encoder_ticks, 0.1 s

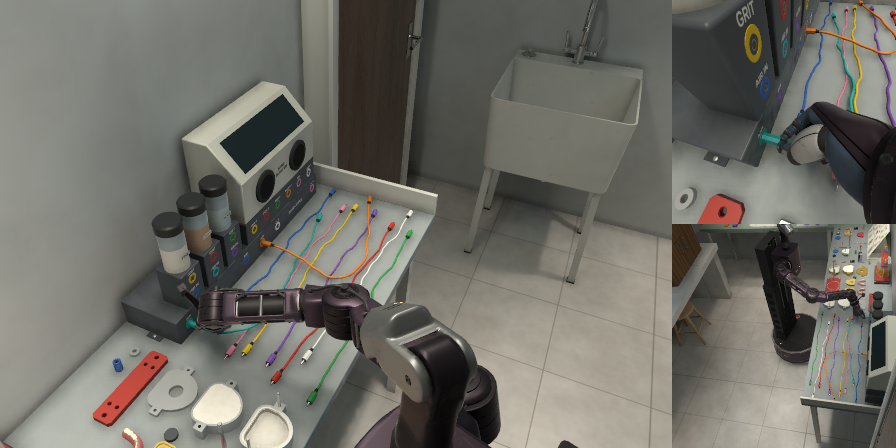R joints 73 22 -83 60 43 -69 141, 691 -136 43, 50 39 -77, 21 -92 -34, 0, tips 11 43 101, 12 57 107, 6 38 53, -9 36 47, -18 35 43. Torso joints 664. Base. Camera -97 304 1012, 51 -60 -62, -76 -65 0
2884,2294,1100,2728,2538,1267,3655,0,11,43,101,12,57,107,6,38,53,-9,36,47,-18,35,43,664,0,0,2048

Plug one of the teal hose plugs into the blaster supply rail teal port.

2886,2267,1104,2684,2539,1302,3633,0,16,60,90,19,21,89,6,38,52,-9,36,47,-18,34,44,665,0,0,2048
